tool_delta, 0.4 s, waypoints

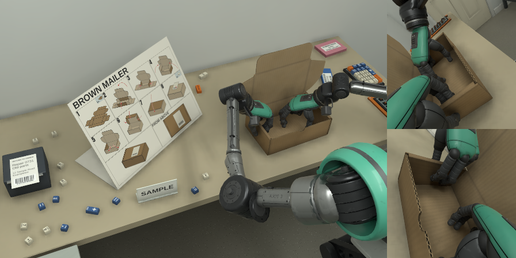R 342 1071 1098, 0 100 0, -92 0 39, 58, tips 15 11 125, 24 84 125, 6 84 125, -10 41 64, -21 39 58. L 209 1047 1043, -1 100 4, -91 0 -42, 6, tips 15 -37 123, 23 -58 123, 6 -58 123, -10 -44 55, -22 -42 51. Base. Camera 1089, 0 70 71, 100 0 0

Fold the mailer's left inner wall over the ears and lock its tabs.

R501499503502500500499t500500500i500499500m500500499r500500500l501500499 L500500483507502500502t500501500i500498500m500498500r500500501l501500500 B500500500
